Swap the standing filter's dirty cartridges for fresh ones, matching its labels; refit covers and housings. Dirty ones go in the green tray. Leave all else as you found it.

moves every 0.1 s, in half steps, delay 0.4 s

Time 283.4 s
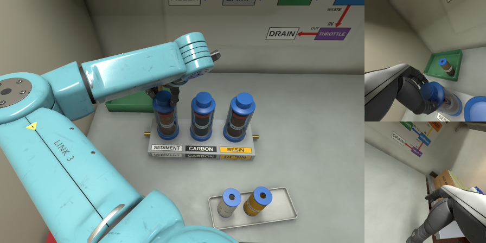C554 R625604285500600500554500584096t515488623i521606624m504606625e666557215 L482615354500600500579500439049t515485624i521420625m504422625e441560298

L500500498500600500500
L500500498500608500500e457470426
L500500498500606498500
L498498500500596498500
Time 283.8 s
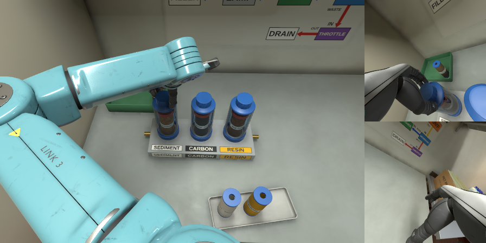C554 R625605285500600500554500584096t515488623i521606624m504606625e666557215 L482615354500600500565500424051t515486624i521420625m504420625e438558294

L498498502500584498500
L500498502500576498500
L500500502502572498500
L498500502502572500500
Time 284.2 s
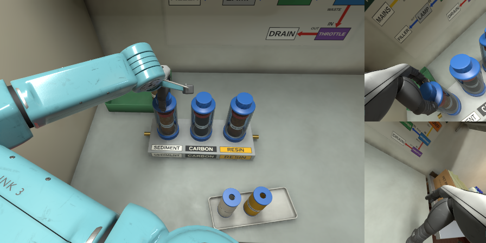C554 R625604285500600500554500584096t515488623i521606624m504606625e666557215 L482615353499600499487499401051t515486624i521420625m504420625e429552280

L500500502500574500500
L502500500500582500500
L502500500500594500500
L502500500500604500500
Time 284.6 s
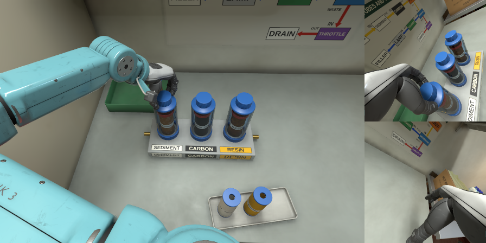C554 R625604285500600500554500584096t515488623i521606624m504606625e666557215 L481615354500600500436499423051t515486624i521420625m504420625e428550277

L502500500500610500500
L502500500500612500500
L502500498500612500500
L500502498500612502500e579518574
